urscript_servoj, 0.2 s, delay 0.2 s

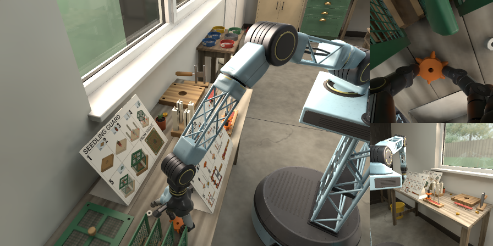R joints -58 65 9 73 -12 39 87, 433 746 30, 2 7 -100, 96 -29 0, 40, tips 0 -34 176, 30 115 165, 0 30 178, -30 114 166. Torso joints 519. Camera 125 1133 877, 44 -66 -61, -84 -54 -3
servoj([-1.0148, 1.1304, 0.1535, 1.2699, -0.2008, 0.6856, 1.5266])
rq_move(187)
set_thumb([0.000, -0.034, 0.176])
set_index([0.030, 0.115, 0.165])
set_middle([0.000, 0.030, 0.178])
set_ring([-0.030, 0.114, 0.166])
set_torso([0.519])

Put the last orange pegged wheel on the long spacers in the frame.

servoj([-0.9881, 1.0635, 0.1853, 1.2634, -0.2175, 0.7630, 1.5254])
rq_move(212)
set_thumb([0.000, -0.024, 0.174])
set_index([0.030, 0.102, 0.173])
set_middle([0.000, 0.018, 0.175])
set_ring([-0.030, 0.102, 0.173])
